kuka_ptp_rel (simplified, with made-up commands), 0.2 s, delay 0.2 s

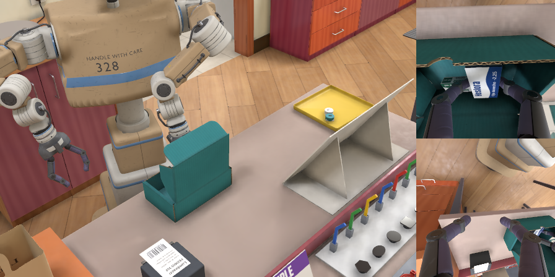R joints 90 57 -86 123 -73 0 45, 365 -246 916, 15 31 -94, -39 89 23, 54, tips 0 -36 146, 0 35 147. L joints 104 -7 -125 95 -65 -10 123, 431 106 842, 36 15 -92, -38 93 0, 46, tips 0 30 146, 0 -33 146. Torso joints 481. Base. Camera 1546 -215 1846, -76 25 -60, 35 94 -5

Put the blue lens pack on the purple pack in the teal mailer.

R: GRIP(54.4)
L: PTP_REL {A1 0.00, A2 -0.15, A3 0.09, A4 -0.17, A5 -0.09, A6 0.10, A7 0.00}
L: GRIP(51.2)
L: SET_thumb({thumb_x 0.0, thumb_y 5.6, thumb_z 0.6})
L: SET_index({index_x 0.0, index_y -8.0, index_z 0.7})
